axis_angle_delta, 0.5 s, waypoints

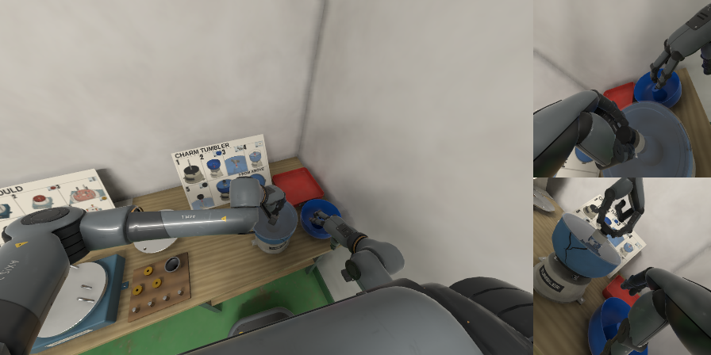R 344 -288 154, 33 -1 -94, 91 28 32, 96, tips 17 -13 122, 29 106 123, 6 107 125, -13 40 67. L 437 -124 222, -1 1 -100, -58 81 2, 26, tips 17 -26 123, 26 -70 125, 6 -68 124, -13 -42 57. Base. Head -14 49. Camera 125 -18 770, 64 -16 -75, -25 -97 0

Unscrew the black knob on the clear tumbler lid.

right position: 0.0 -0.1 0.0; rotation: -0.04 0.08 -1.00 0.5; thumb: 0.0 0.0 0.0; ring: 0.0 -0.1 0.0
left position: 0.0 -0.3 -0.2; rotation: 0.00 -0.01 1.00 58.2; gripper: 1.1; thumb: 0.2 -1.0 -0.2; index: -0.1 0.7 -0.1; middle: 0.0 0.4 -0.1; ring: 0.0 0.1 0.0
base: 0.0 0.0 0.0
